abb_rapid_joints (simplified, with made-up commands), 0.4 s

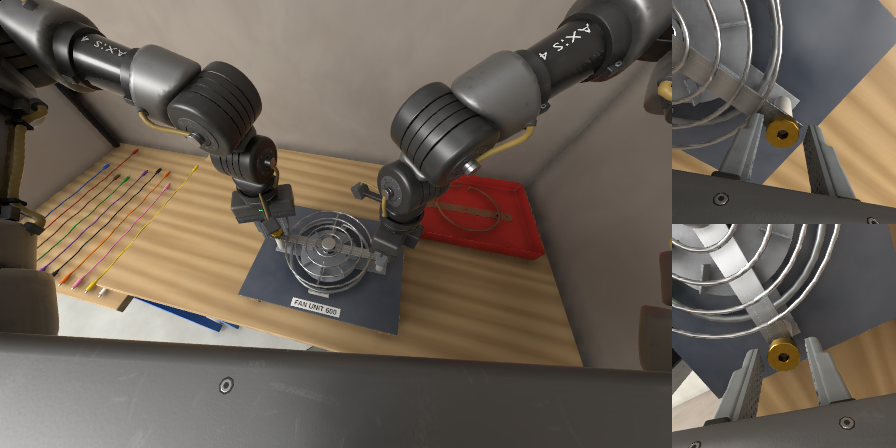R joints 119 8 -113 135 -57 9 -31, 352 -90 155, 0 0 -100, 90 -44 0, 38. L joints 114 23 -110 132 -68 9 31, 396 157 153, 0 0 -100, -23 97 0, 37. Torso joints 749. Base. Head 3 55. Camera 122 4 583, 57 3 -82, 5 -100 0
T_ROB_R: MoveAbsJ [119.3,8.5,-112.6,134.7,-57.5,9.0,-30.9], v10, fine, tool0;
T_ROB_R: g_MoveTo 37.9;
T_ROB_L: MoveAbsJ [113.8,22.5,-110.0,131.9,-67.8,9.4,30.9], v10, fine, tool0;
T_ROB_L: g_MoveTo 37.3;
Set_torso [748.5];
Set_base [0.0,0.0,0.0];
Set_head [3.0,55.1];

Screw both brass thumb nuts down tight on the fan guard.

T_ROB_R: MoveAbsJ [118.6,8.7,-111.7,134.7,-58.5,9.0,-88.9], v10, fine, tool0;
T_ROB_L: MoveAbsJ [113.7,22.6,-109.7,131.8,-68.2,9.6,89.3], v10, fine, tool0;
